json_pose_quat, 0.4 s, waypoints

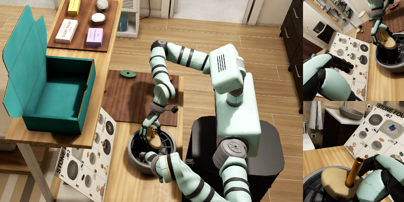R 389 108 134, -24 36 -90, 85 53 -1, 48, tips 13 9 105, 20 70 105, 5 70 105. L 381 352 311, 0 0 -100, -65 76 0, 81, tips 13 10 103, 18 -89 104, 3 -90 105. Base. Camera 389 893 1345, 1 -63 -78, -100 -7 4
{"right": {"position": [0.389, 0.108, 0.134], "rotation": [0.200, -0.474, -0.851, -0.103], "gripper": 0.048, "thumb": [0.013, 0.009, 0.105], "index": [0.020, 0.070, 0.105], "middle": [0.005, 0.070, 0.105]}, "left": {"position": [0.381, 0.352, 0.311], "rotation": [0.002, -0.344, 0.939, -0.001], "gripper": 0.081, "thumb": [0.013, 0.010, 0.103], "index": [0.018, -0.089, 0.104], "middle": [0.003, -0.090, 0.105]}, "base": [0.000, 0.000, 0.000]}

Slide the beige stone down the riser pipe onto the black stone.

{"right": {"position": [0.389, 0.108, 0.110], "gripper": 0.034, "thumb": [0.014, 0.026, 0.103], "index": [0.019, 0.060, 0.104], "middle": [0.005, 0.062, 0.103]}, "left": {"position": [0.380, 0.351, 0.311], "rotation": [0.005, -0.346, 0.938, -0.001]}, "base": [0.000, 0.001, -0.001]}
